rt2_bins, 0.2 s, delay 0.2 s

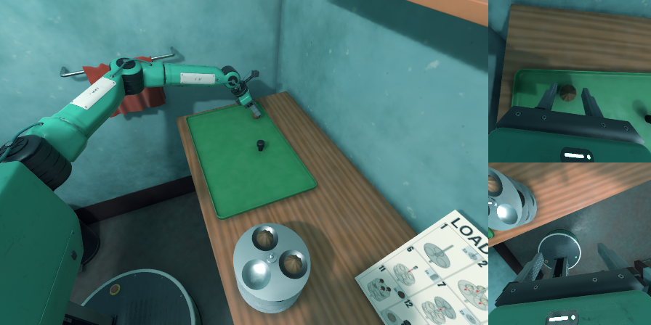R 451 -217 302, 0 0 -100, 0 -100 0, 110. L 690 705 49, 52 2 -85, 5 -100 0, 50. Base. Camera 517 -195 706, 7 66 -74, 99 -16 -4

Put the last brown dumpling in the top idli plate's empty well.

0 128 128 128 128 128 128 0 128 128 125 128 128 128 139 128 128 128
